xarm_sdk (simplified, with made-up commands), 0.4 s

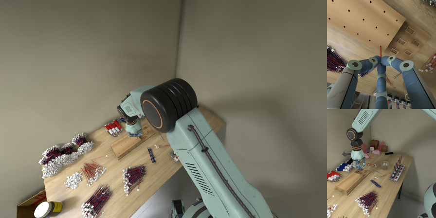R 432 362 114, 1 -1 -100, 62 -79 1, 0, tips 0 -8 147, 6 4 146, -6 3 146. Base. Camera 50 206 796, 65 -3 -76, -5 -100 0
arm.set_servo_cartesian([432.0, 362.0, 114.4, 179.3, -0.3, 38.3])
arm.set_gripper_position(0)
arm.move_thumb(0.0, -8.5, 146.6)
arm.move_index(5.6, 3.7, 145.5)
arm.move_middle(-5.6, 3.4, 145.9)
base.move(0.0, 0.0, 0.0)

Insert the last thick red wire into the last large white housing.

arm.set_servo_cartesian([430.9, 360.0, 138.4, 179.3, -0.3, 38.3])
arm.move_thumb(0.0, -3.0, 144.3)
arm.move_index(-1.1, 0.4, 141.6)
arm.move_middle(0.7, -1.5, 141.6)
base.move(0.1, -0.1, 0.0)
